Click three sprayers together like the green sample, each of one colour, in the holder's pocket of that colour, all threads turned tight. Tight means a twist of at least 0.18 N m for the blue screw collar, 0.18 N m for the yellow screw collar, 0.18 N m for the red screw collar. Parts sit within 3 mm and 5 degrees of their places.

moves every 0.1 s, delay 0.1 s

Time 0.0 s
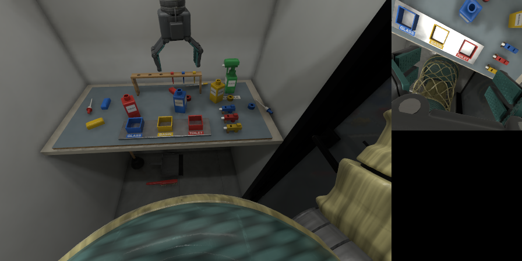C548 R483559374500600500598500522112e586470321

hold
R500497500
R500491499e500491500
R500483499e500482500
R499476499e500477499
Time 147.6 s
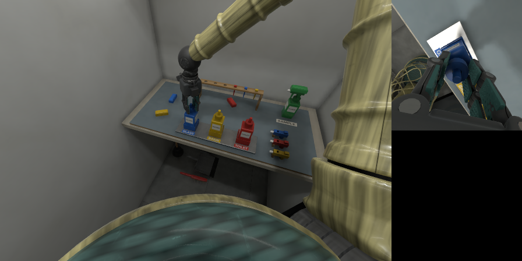C548 R492619393499600500595500532033e571486344

R500502500499558500500e460479483
R500502500500559500500e459480482
R500502499500558499500
R500502500500558499500e456485482
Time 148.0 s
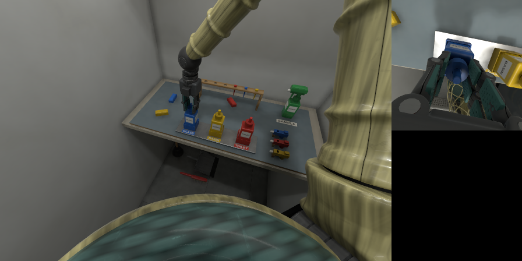C548 R492619393499600500585501447033e555476337

R500502500500558499500
R500502500500558499500
R500502499500558499500e454492482
R500502499500558499500
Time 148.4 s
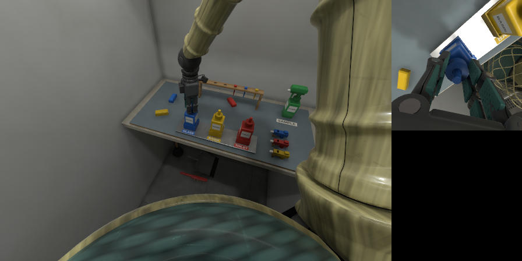C548 R492619393499600500512500401033e535471329

R501502499500558500500
R500502499500554499500e456501483
R500502499500547499500
R500502500500533499513
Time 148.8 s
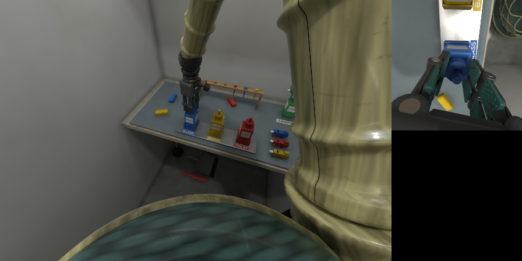C548 R492619393499600500435499424033e518469321

R500502500500515499500
R500502499
hold
hold
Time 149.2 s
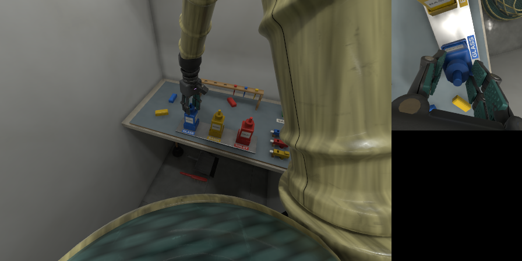C549 R492620393500600500420500440047e510470318

hold
hold
R500500500500501500500
R500500500500499500500
R500500500500483500500
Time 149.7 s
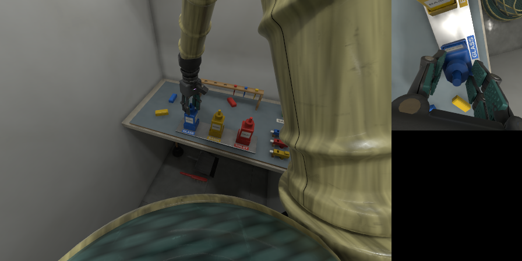C549 R492620393500600500420500440047e509470318

R500500500500465500500e528498512
R500500500500453500500
R500500500500446501500
R500499500500443500500e546503519
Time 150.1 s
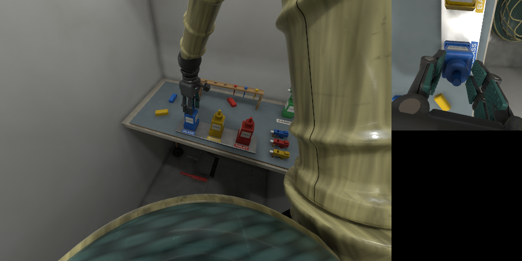C548 R492620393500600500446500416047e519469322

R500499500500442500500
R500500500499442500500
R500500500499442500500e545511520
R499500500500443501500
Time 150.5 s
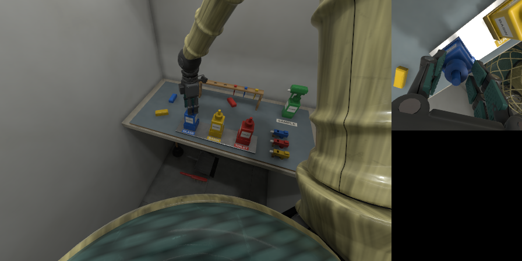C548 R492620393500600500540500408047e538472330

R499500500500443501500e545516519
R500500499500443500500
R500499500500443500500e542521519
R499500499500443500500
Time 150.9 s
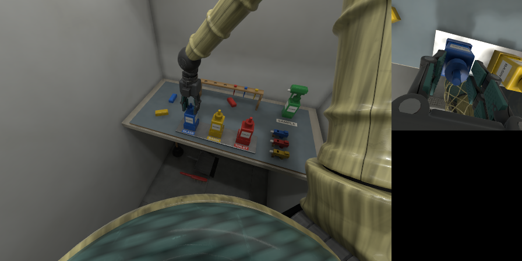C549 R492620393500600500596500471047e557478338

R500500500500442500500e538525517
R500500500500442500500
R499500500499444500500e532527515
R499500500499444500500
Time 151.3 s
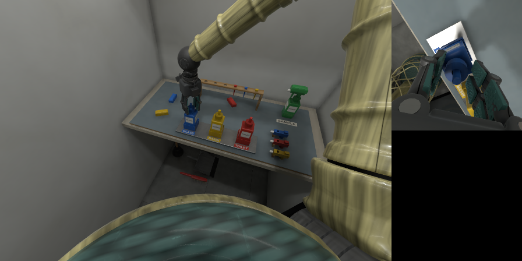C549 R492620393500600500583500555047e574489346

R500500500500444500500
R500500499500445501500e524524511
R499500499500446501500
R500501500500446500500e519524510
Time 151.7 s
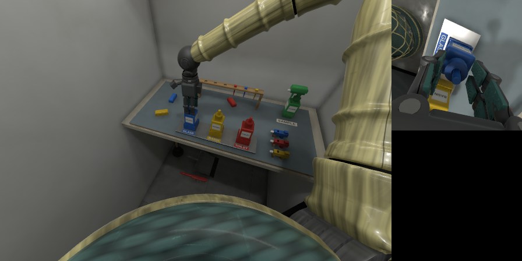C548 R492620393500600500514500599047e585500351

R500500500500447500500
R499500499500451500500e514519507
R499500499500456500480
R499500500500469500500
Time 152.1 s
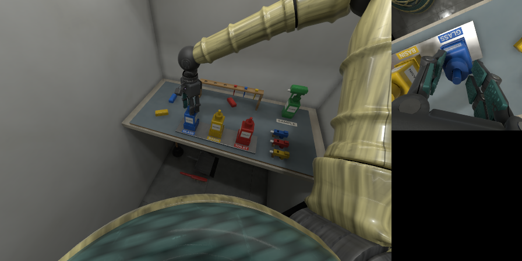C549 R492620393500600500440500580047e592509355

R500500500500487500500
R500501499500508500500e500500500
R500501499500527500500
R500501500500541500500e490486495
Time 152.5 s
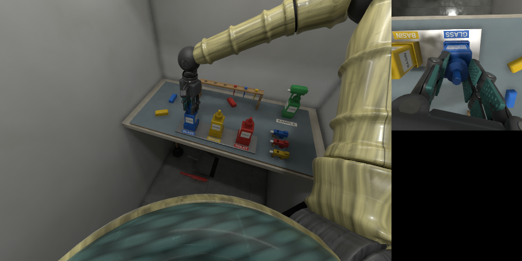C548 R492620393500600500424500565034e593511356

R499501500500549500500
R499501500500553500500e484480493
R499501500500554500500
R500501500500555500500e481478491
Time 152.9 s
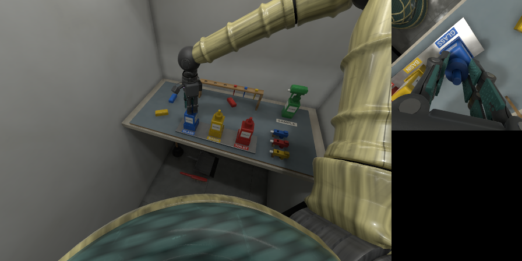C548 R492620393500600500483500598034e588504353

R500502499500555500500
R500502499500556499500e475476489
R499502500499557499500
R499502500499557499500e469476488
